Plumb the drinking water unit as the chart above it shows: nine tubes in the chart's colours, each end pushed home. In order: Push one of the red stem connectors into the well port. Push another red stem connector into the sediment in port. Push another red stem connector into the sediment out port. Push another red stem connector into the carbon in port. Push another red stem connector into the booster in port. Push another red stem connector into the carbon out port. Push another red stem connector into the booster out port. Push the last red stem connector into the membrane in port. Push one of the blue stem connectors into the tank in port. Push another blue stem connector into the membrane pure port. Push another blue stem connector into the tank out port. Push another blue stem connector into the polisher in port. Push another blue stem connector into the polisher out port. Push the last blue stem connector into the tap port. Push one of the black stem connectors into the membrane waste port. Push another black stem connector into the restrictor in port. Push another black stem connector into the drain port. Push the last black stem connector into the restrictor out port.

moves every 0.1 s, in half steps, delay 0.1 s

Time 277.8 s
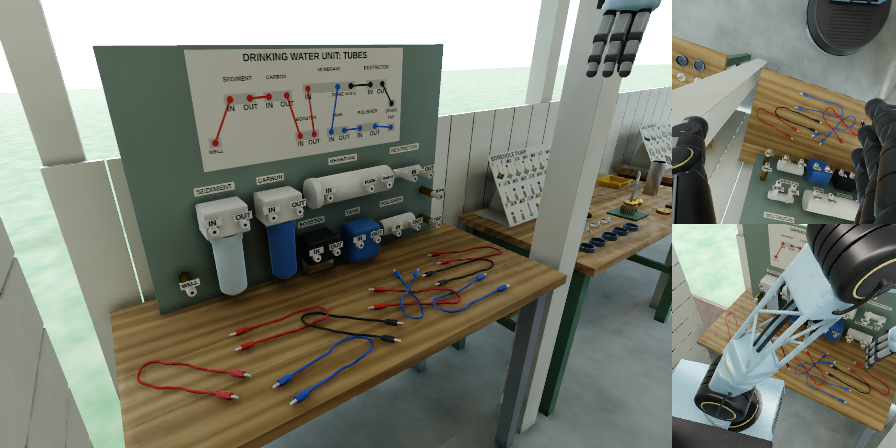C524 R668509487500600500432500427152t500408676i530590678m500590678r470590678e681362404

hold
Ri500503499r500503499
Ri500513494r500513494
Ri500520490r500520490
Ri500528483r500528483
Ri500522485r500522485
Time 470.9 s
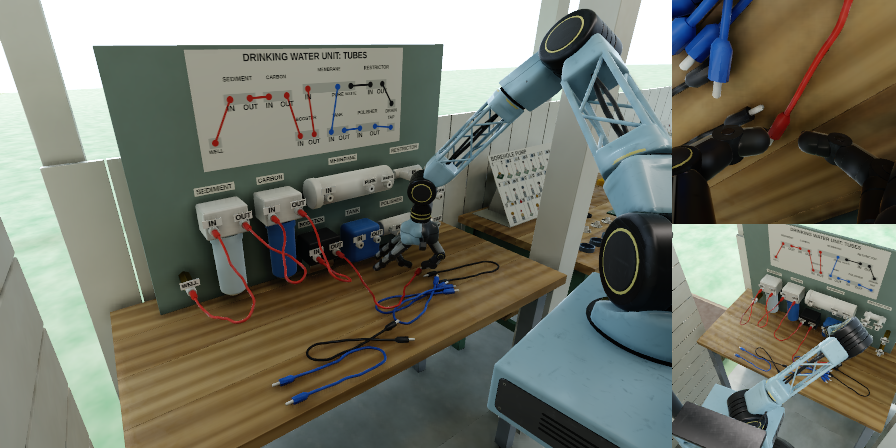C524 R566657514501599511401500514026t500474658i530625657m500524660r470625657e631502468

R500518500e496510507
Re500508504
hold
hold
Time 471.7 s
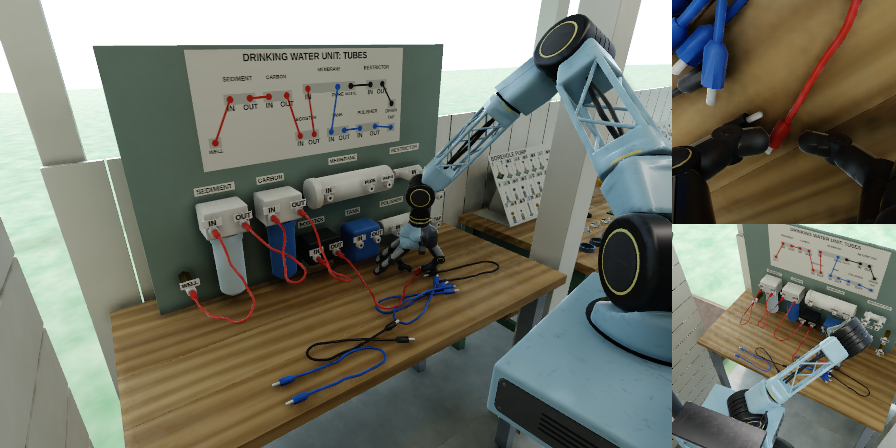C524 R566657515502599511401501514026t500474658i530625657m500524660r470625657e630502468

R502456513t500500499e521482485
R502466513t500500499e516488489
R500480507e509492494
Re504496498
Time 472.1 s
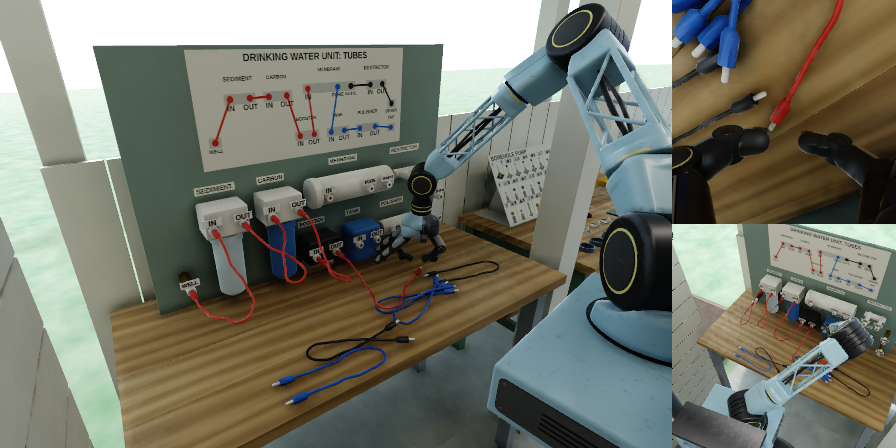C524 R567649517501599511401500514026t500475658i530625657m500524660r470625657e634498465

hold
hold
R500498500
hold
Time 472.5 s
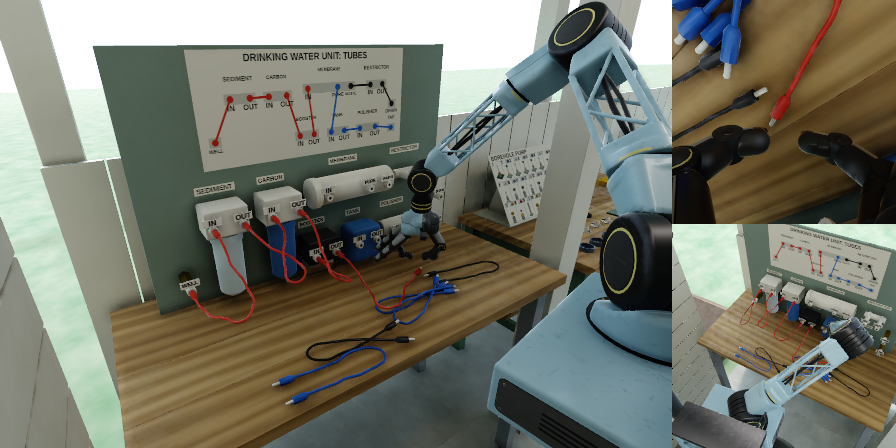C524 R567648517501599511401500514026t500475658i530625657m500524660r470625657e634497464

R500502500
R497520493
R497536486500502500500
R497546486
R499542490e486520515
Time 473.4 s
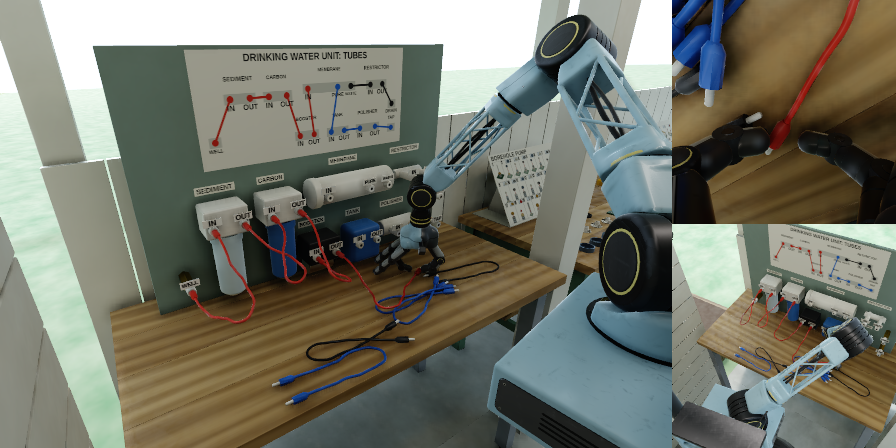C524 R566658515502599511401500515026t500475657i530625657m500524660r470625657e630502468

hold
hold
Rt500500502
R500506500
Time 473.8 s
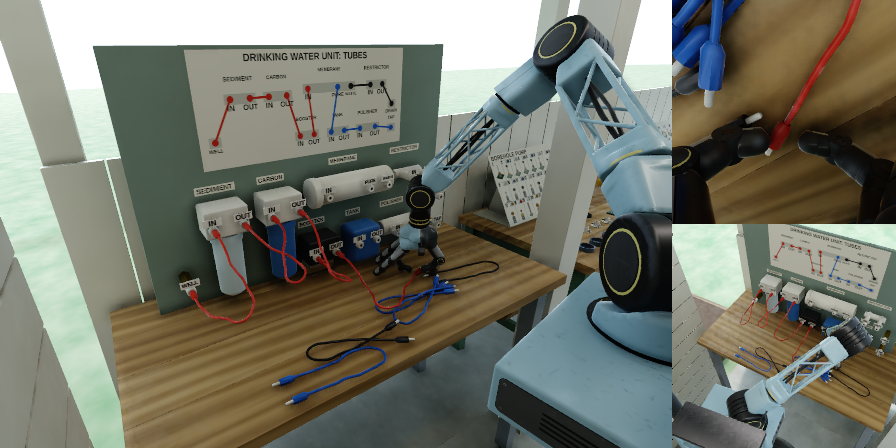C524 R566659515503599512401501514026t500474657i530625657m500524660r470625657e629503469

R500490500
R501474503
R501458505
R501452510
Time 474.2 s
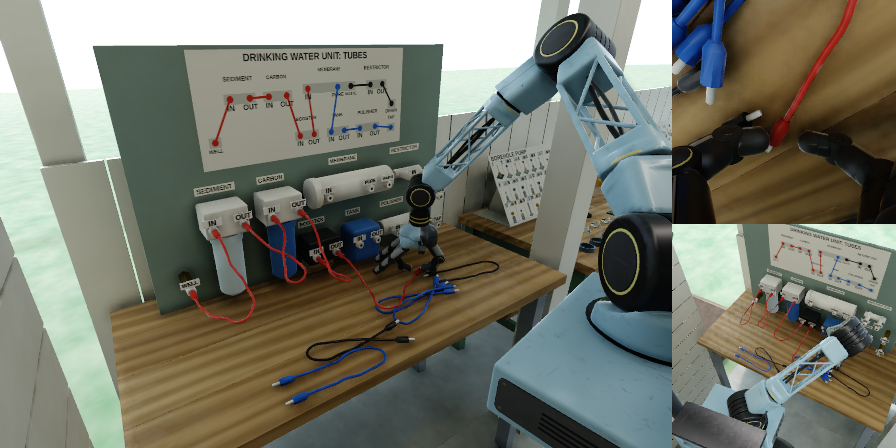C524 R566657515502599512401501515026t500474658i530625657m500524660r470625657e630501468

R503458511t500500499
R503470511
R501484505
R499494502
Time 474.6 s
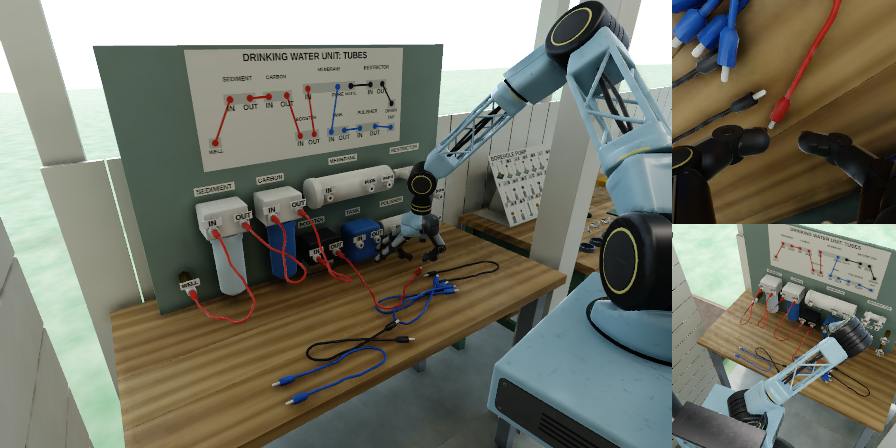C524 R567648517501599512401500515026t500474658i530625657m500524660r470625657e633497464

R500500500
hold
R502500501t500501500m500499500
R520498502500506500500t500504500m500496500e517502499
R544494505498516499500t500505500m500495500e529496492
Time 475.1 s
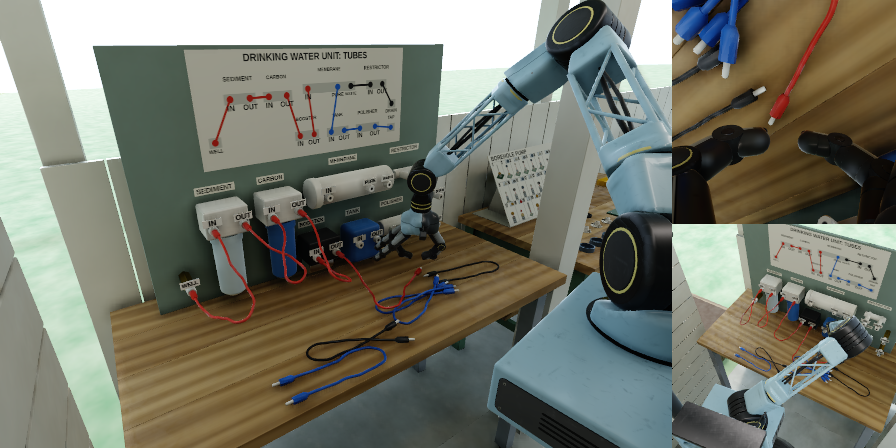C524 R567647517501599512401500515026t500474658i530625657m500523660r470625657e633496464

R559494507497532501500m500495500
R559496507497550501500t500499500m500499500
R557496506497560501500t500503498i500498502m500493497r500497502
R558494509497564501500t500501500i500499500m500499500r500499500
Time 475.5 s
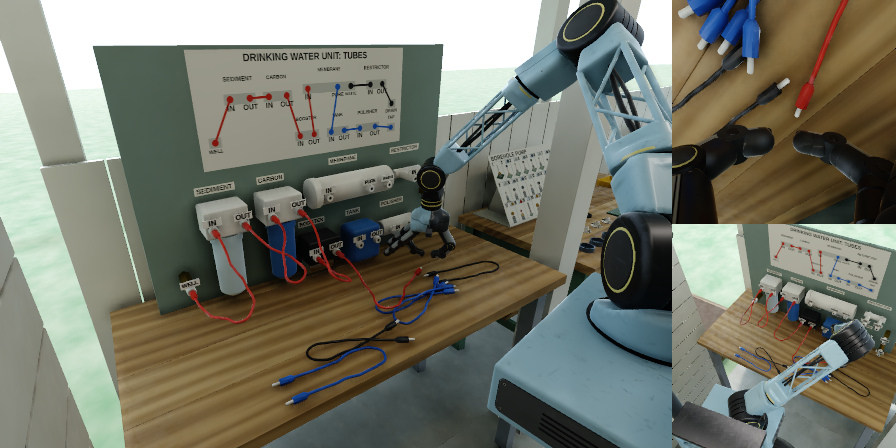C524 R578647519504599510409500540017t500478658i530625657m500519660r470625657e637494461

R559488510499564502500t500501499m500497499e513486487
R559486510499564502500t500505498i500498502m500492497r500496504
R562486510499562502500t500501501i500504497m500501501r500502499
R559488510497560501500m500503502
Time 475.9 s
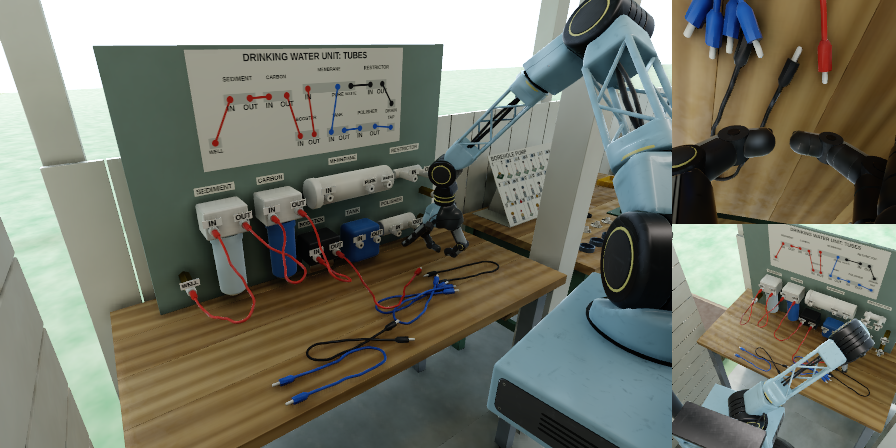C524 R589645520506600507432499573011t500480657i530620662m500514658r470623658e639491459

R547508507497544501500
R527528505499526502500
R511530502500510500500i500503497
R503514502
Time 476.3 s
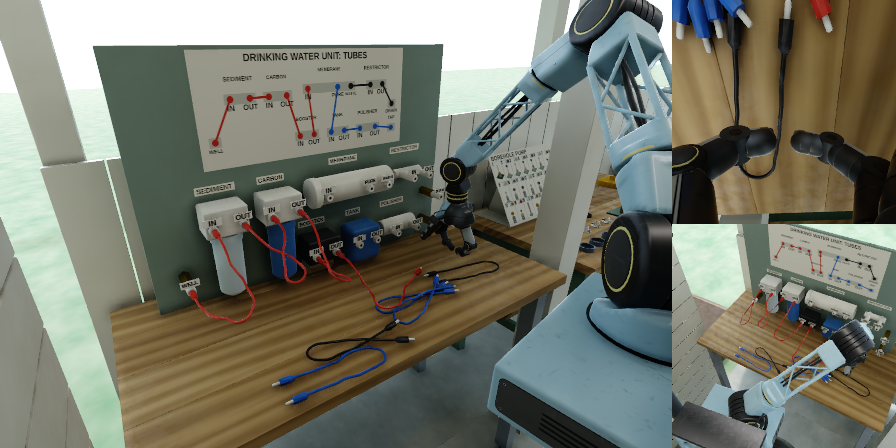C524 R598646522507600503458500591013t500481658i530622659m500517660r470625657e641491459

Ri500503497e503504502
hold
R501500498500500500500i500504496
R497508498
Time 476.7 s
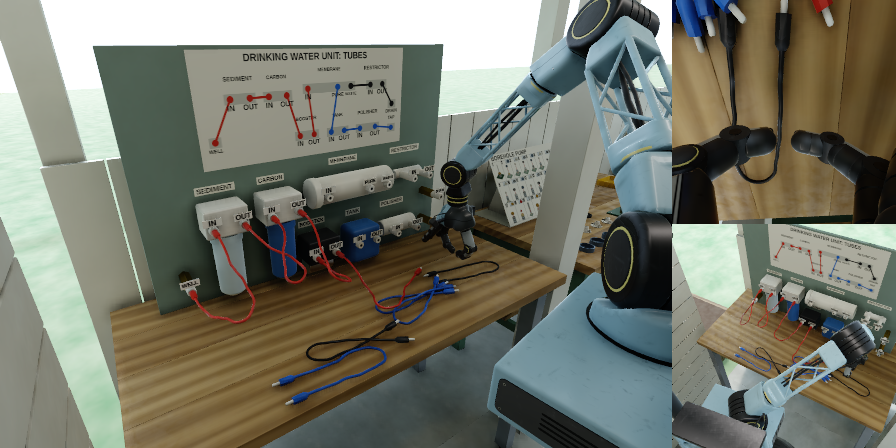C524 R599648522507600503459500591013t500481658i530622659m500517660r470625657e641492459

R488528493
R482546491
R484552492
R490546497
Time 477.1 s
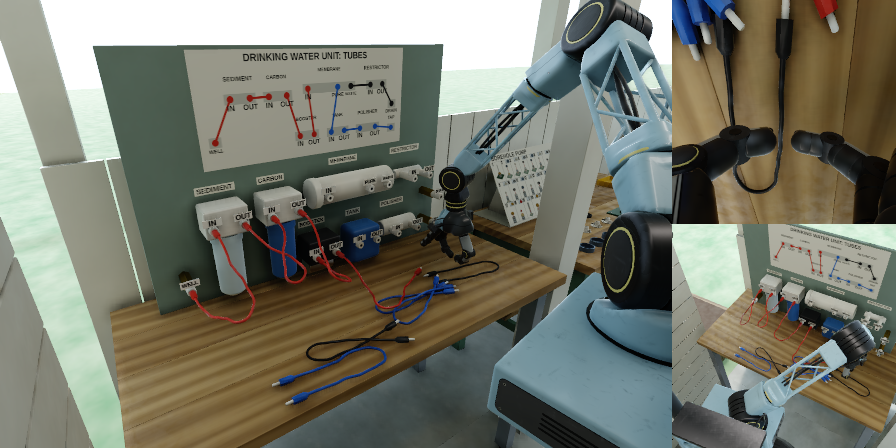C524 R596654521507600503460500592013t500480658i530622659m500517660r470625657e637496463

R499540497e493526519
R498532499e498520515
hold
R501506498i500502498
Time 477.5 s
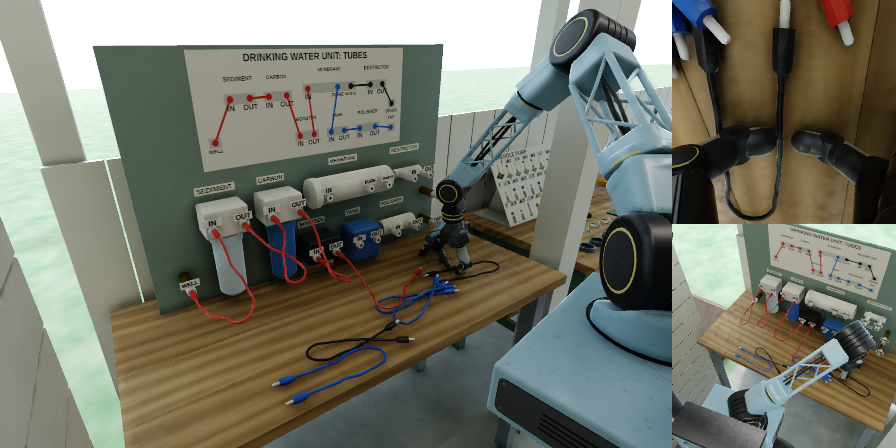C524 R596661521507600503460500591012t500481658i530622659m500516660r470625657e637500466

hold
Ri500503497m500501501
Rt500500501m500500501
Rt500504501m500496501
Ri500502498
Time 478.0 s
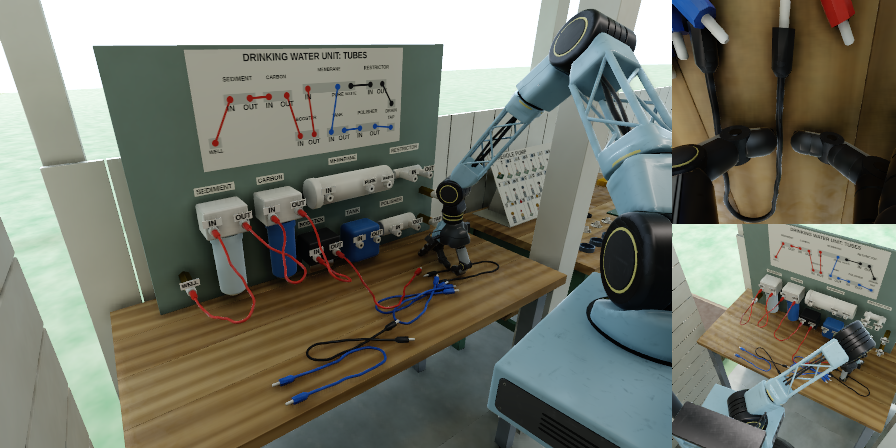C524 R596661521507600504460500591011t500482657i530622659m500516660r470625657e637500466

Rt500504501m500496501
Rt500503500m500495500
Rt500503500
Rt500503500m500496500
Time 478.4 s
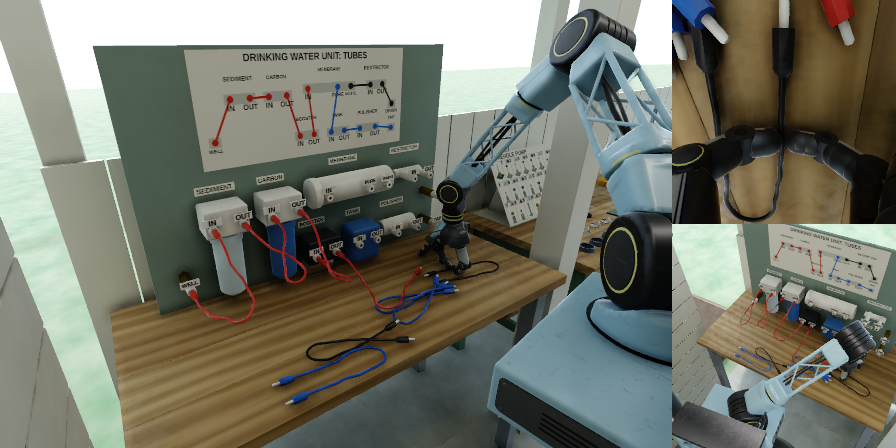C524 R596661521507600504460500591002t500486657i530622659m500511660r470625657e637500466

Rt500503501m500496501
Rt500503501
Rt500499500m500499500
Rt500505497i500501499m500491495r500498501
Rt500511493i500498502m500482488r500495504
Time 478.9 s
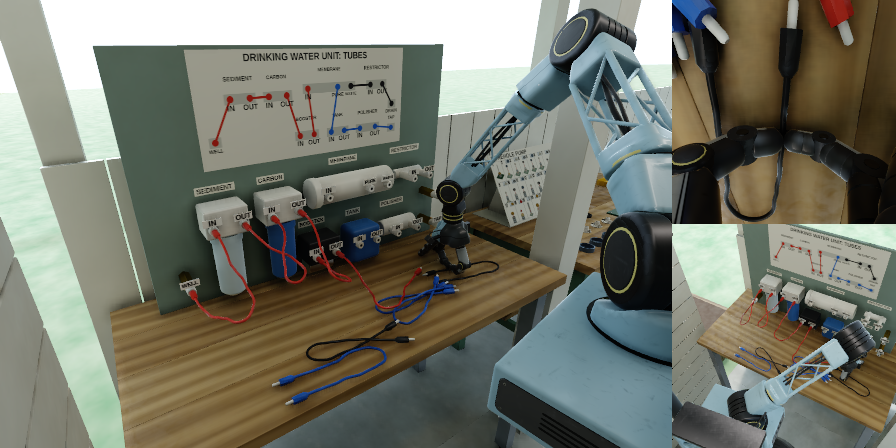C524 R596661521507600504460500591000t500487658i530622659m500510660r470625657e637500466

Rt500517490i500494505m500474482r500493506
Ri500491507r500492506
Ri500490508r500492506
Ri500492506r500492506
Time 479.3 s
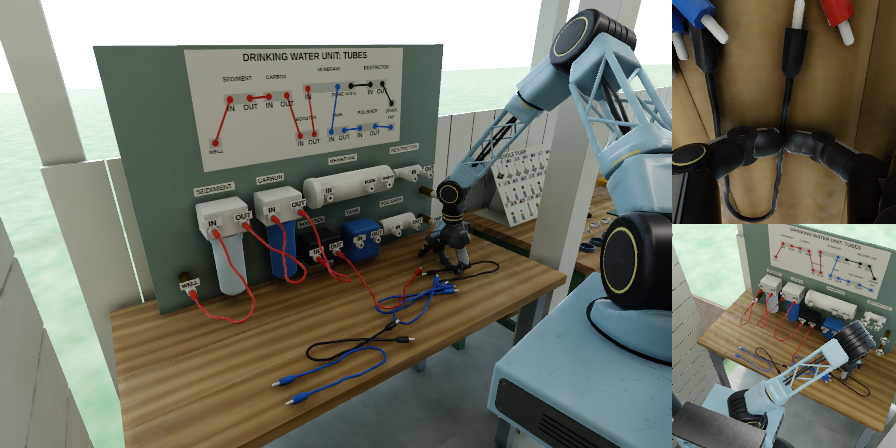C524 R596661521507600504460499591000t500487657i530621660m500509660r470618663e637499466

Ri500492506r500492505
Ri500491507r500492505
R501508498t500499500i500507494m500499500r500511491
Rt500499500i500510491r500514489
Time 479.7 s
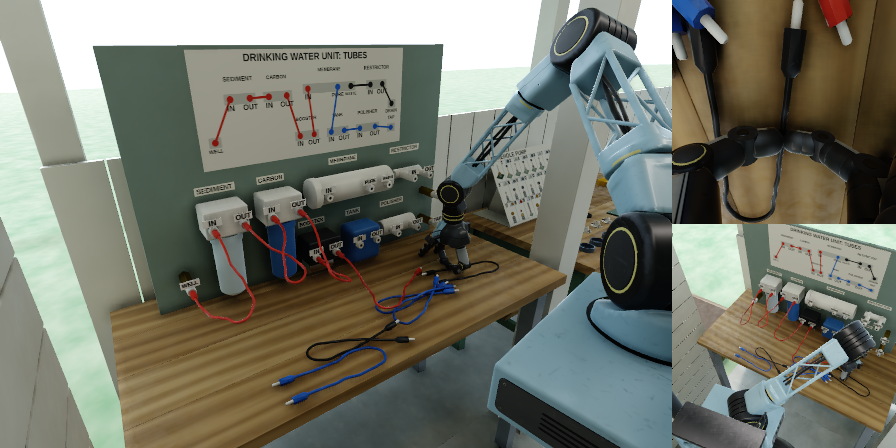C524 R596661521506600505460498591000t500487658i530619662m500509660r470612667e636499465

Rt500501500i500513488m500499500r500514488
Rt500501500i500507493r500509492
Ri500499500r500502498
Ri500497503r500499501
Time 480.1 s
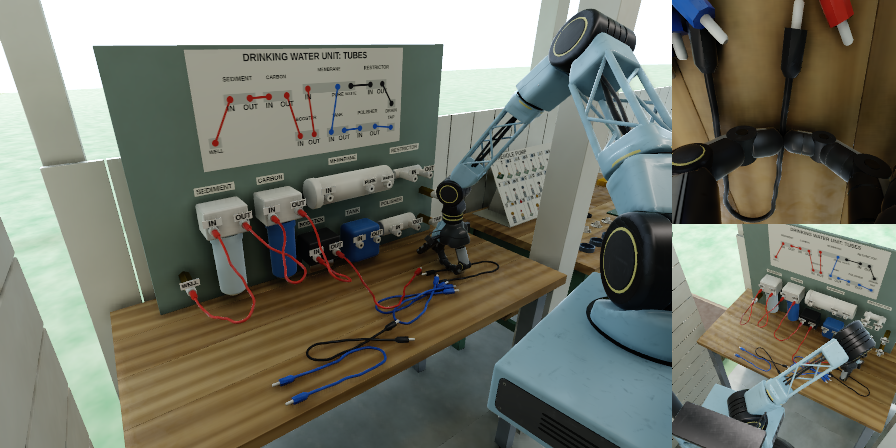C524 R596661521507600504460499591000t500487657i530629653m500509660r470628654e636500466

Ri500497503r500497503
hold
hold
hold
R521496508
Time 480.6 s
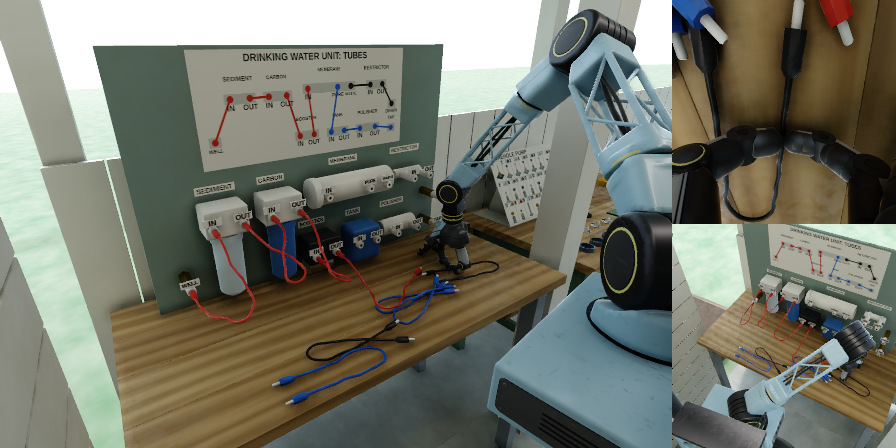C524 R596661521507600503460500591000t500487657i530625657m500509660r470626656e636500466

R541488518
R563488531
R568492534i500501499e551512496
R562506533r500501499
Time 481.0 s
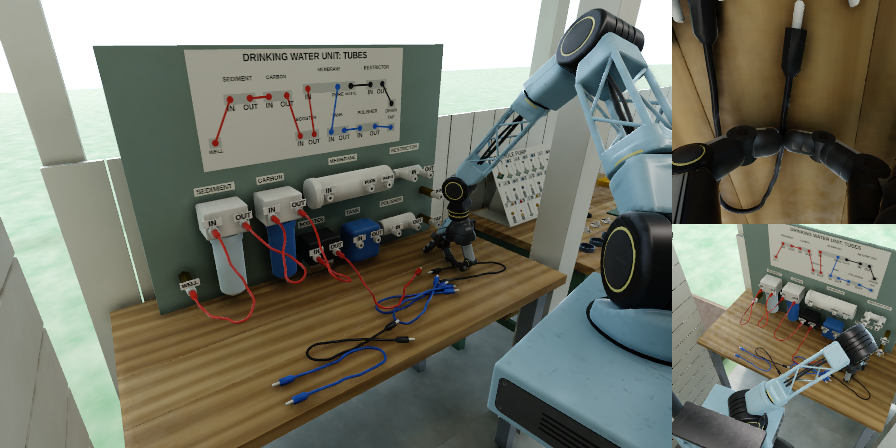C524 R602659524507600503460500591000t500486658i530625657m500509661r470625656e641500465

R548514525
R524512515i500502498
R507504504
R503502499
